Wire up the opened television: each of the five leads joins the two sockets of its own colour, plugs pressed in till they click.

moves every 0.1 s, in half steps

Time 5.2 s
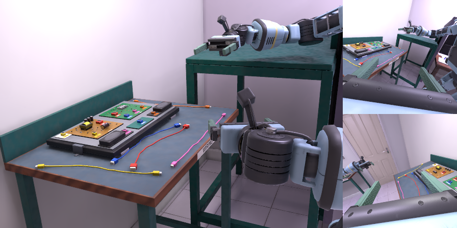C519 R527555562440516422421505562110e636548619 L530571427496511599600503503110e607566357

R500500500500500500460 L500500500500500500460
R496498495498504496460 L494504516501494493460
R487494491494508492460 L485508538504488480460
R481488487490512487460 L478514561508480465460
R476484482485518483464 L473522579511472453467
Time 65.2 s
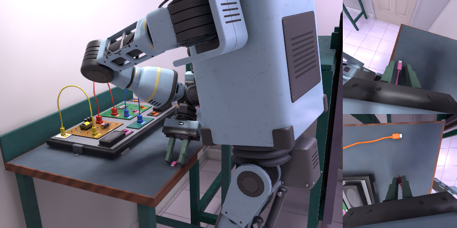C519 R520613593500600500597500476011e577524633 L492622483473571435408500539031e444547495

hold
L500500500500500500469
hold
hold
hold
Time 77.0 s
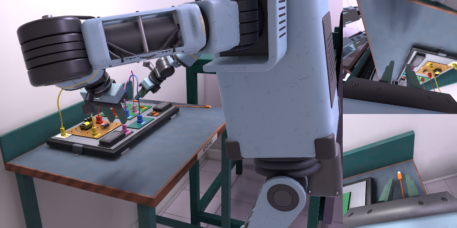C519 R450621650438571534548500588031e545536612 L455588484522586545410500543031e451523385

R476526515
R483516510
R489508505e486516489
R497504503e500512496
Re502504499
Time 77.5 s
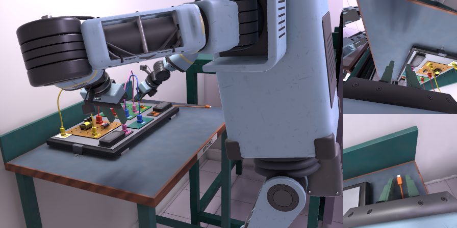C519 R447624652438571534548500588031e538540607 L455588484522586545410500543031e451523385

hold
R500502500500500500469
hold
hold
hold
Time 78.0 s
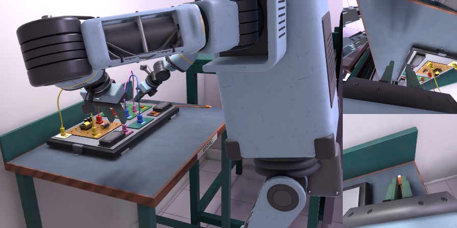C519 R447624652438571534548500588011e538540607 L455588484522586545410500543031e451523385

hold
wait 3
R506476493 L508500512500500500506
R511448486499502498500 L516502526
R519422478497510495500 L526502537502500499500
R526408466492520488500 L531506543504500498500
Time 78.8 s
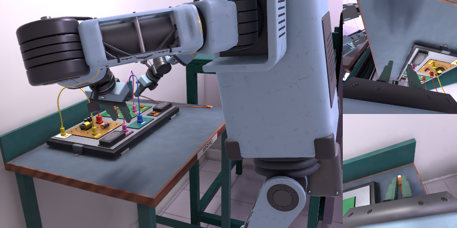C519 R449614649441572536551500586011e545532613 L458588489522586546410500543037e449524389

R535402453484532481500 L533506548505500497500e484506541
R545408440477542475500 L534506550507500497500e484506542
R553418429472548473500 L535504552509500496500e487510543
R561430423470550472500 L537506551506500495500
R566438414467552476500e504452500 L537506551507500497500
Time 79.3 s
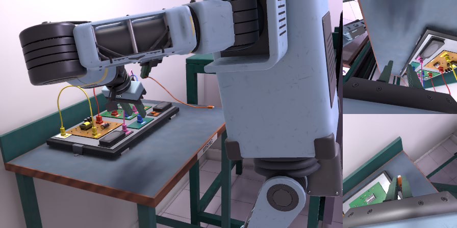C519 R462589633472589536580501560011e551515616 L467590503525583551410500543037e445526401

R569446411466552478500e509460500 L537506551507500497500
R569448411463550482500e517470503 L537506551509500496500
R568444413461550487500e527474505 L536504554509500496500
R567440416460550490500 L535506552507500497500
R568432418459550493500 L535504552507500497500
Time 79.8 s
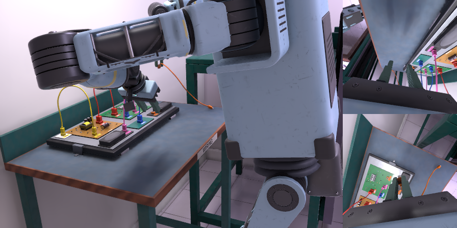C519 R481573610497599511599501516011e558506618 L477591518527578557410500544037e443532414

R567434421459550497500 L537506551507500497500
R566434423461550501500 L535504552507500497500
R567432421460548505500e583496508 L535504552507500497500e503518549
R567434421461546507500e590500504 L536506549507500497500e505518548
R563440427470538507500 L532506545505500497500
